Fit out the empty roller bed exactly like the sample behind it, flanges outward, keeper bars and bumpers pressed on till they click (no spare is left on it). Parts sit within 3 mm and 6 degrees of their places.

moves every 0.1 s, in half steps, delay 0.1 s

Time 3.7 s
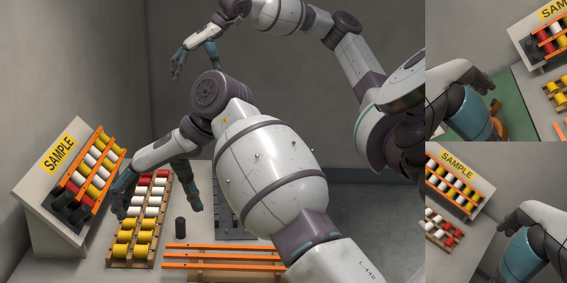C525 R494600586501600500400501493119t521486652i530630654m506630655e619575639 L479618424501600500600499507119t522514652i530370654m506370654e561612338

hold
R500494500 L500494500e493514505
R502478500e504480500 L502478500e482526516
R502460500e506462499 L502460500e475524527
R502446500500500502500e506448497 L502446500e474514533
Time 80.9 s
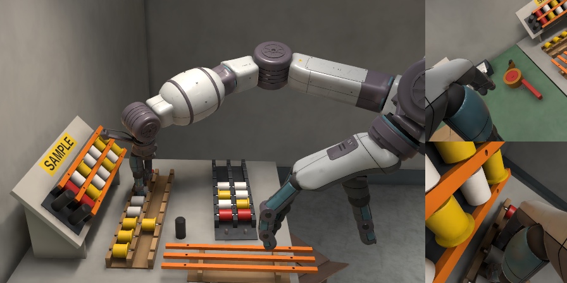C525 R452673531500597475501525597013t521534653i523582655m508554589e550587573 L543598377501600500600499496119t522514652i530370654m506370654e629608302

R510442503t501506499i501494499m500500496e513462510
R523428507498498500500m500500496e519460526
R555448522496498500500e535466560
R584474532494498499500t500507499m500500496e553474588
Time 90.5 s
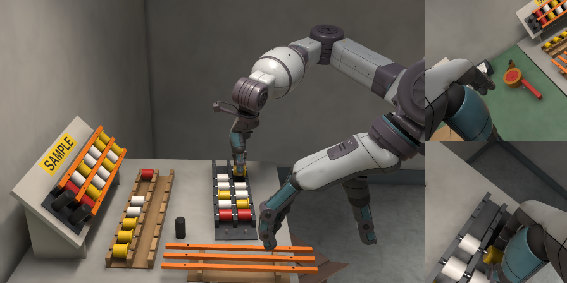C525 R527665552501592461497539592014t521534653i523582655m509555579e603584629 L544598377501600500600499496119t522514652i530370654m506370654e628608302

R500526500e496500498
R502528500
R502526500
R502522500
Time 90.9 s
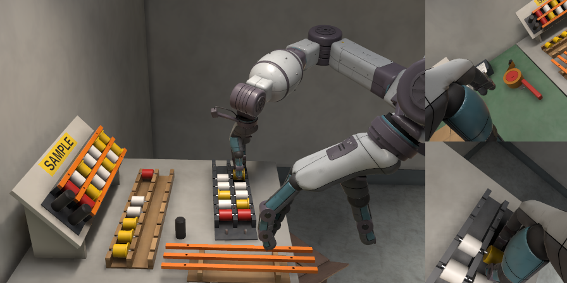C525 R527670552502592461499539592014t521534653i523582655m509555579e602585629 L543598377501600500600499496119t522514652i530370654m506370654e629608302

R500514500498502502500t501505499i501495499
R500506500t500502500i500498500
R500504500500500500500t500499500i500501500
hold
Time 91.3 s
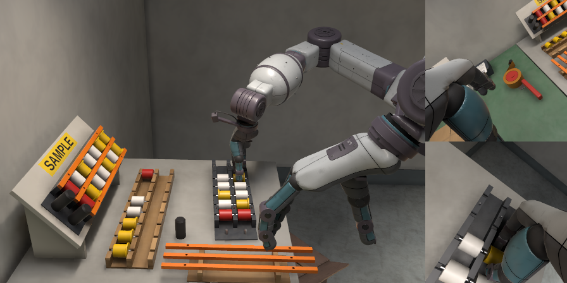C525 R527673552501592461500539592014t521534653i523582655m509555579e603586629 L543598377501600500600499496119t522514652i530370654m506370654e629608302

Rt500499500i500501500
Ri500501500
Rt500498500i499503500
Rt500497500
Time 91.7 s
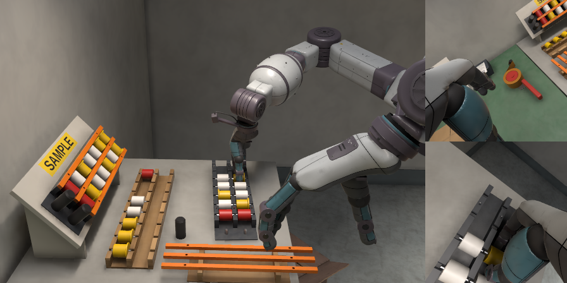C525 R527673552501592461500539592017t521532653i523584655m509555579e602586629 L543598377501600500600499496119t522514652i530370654m506370654e629608302

hold
Rt500499500i500502500
R500496502i500502500
R500484504
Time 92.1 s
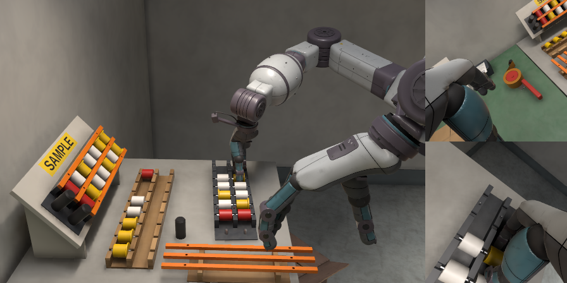C525 R527673552501592461500539592020t521530653i523585655m509555579e602586629 L543598377501600500600499496119t522514652i530370654m506370654e629608302

R499464506m500499503
R497440506500496500500m500499507
R488430499500486500500m500498509e506474497
R469450476502466500500i500499500m500499509e480468482
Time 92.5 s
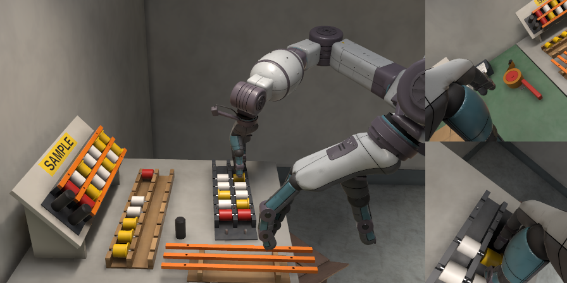C525 R526664553502592461498539592020t521530653i522587655m509554584e604583630 L543598377501600500600499496119t522514652i530370654m506370654e629608302

R450474450504448502500m500500503
R439494429504436502500m500500503
R434498419502430502500m500501503e432484450
R434502419502428502500e431486446
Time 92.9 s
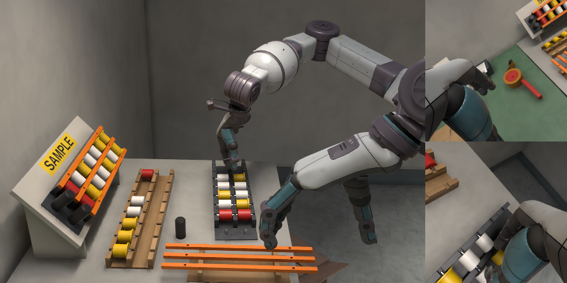C525 R517659542516593466464537585020t521530653i523586655m509553590e592579621 L543598377501600500600499496119t522514652i530370654m506370654e628608302

R434498419502428504500e437490449
R436498419501428506500e441494449
R436500417501426506500e443500448
R436500419501428506500e445504448
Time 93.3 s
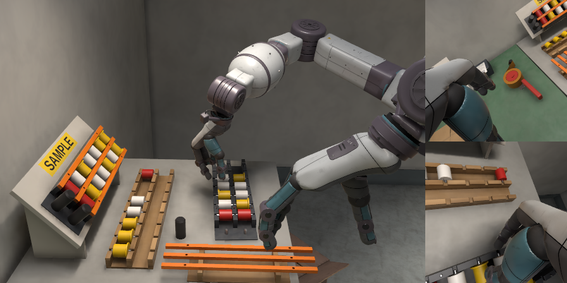C525 R504659527529593480426536557020t521530653i523586655m509554592e579577610 L544598377501600500600499496119t522514652i530370654m506370654e628609302

R436502419498428504500e447508448
R438500417498428504500e449512448
R438500417499428506500e451516447
R438500417497428506500e451518443
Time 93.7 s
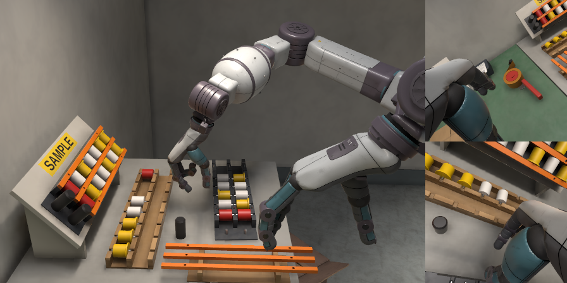C525 R491659511534594497407534512020t521530653i523586655m509554592e567579598 L543598377501600500600499496119t522514652i530370654m506370654e628609302

R438500419497428506500e453524443
R440502419497428504500e452526437
R442502418497428504500e452534433
R440500419497428504500e451536425
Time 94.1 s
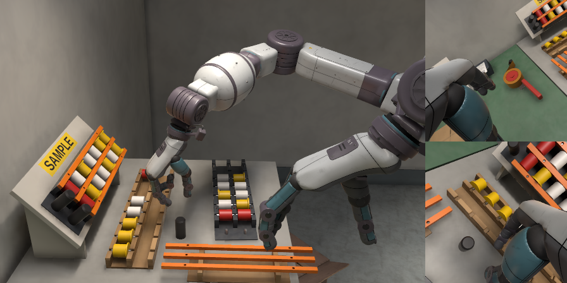C525 R478659495529595513412532464020t521530653i523586655m509554592e557583584 L544598377501600500600499496119t522514652i530370654m506370654e628609302

R440502421495428505500e450540421
R440500421495428505500
R440502421497428504500
R442504420496428502500
